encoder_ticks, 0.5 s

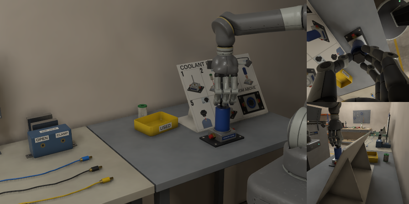R joints 84 49 91 104 -80 98 -150, 514 -198 168, 0 0 -100, -74 67 0, 35, tips 0 -27 175, 30 18 176, 0 31 179, -30 19 176. Torso joints 716. Camera -318 885 607, 72 -62 -31, -66 -75 -3
3004,2608,3087,3231,1138,3165,337,35,0,-27,175,30,18,176,0,31,179,-30,19,176,716

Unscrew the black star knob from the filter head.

3002,2605,3085,3233,1139,3162,351,48,0,-36,175,30,30,177,0,39,179,-30,30,177,716
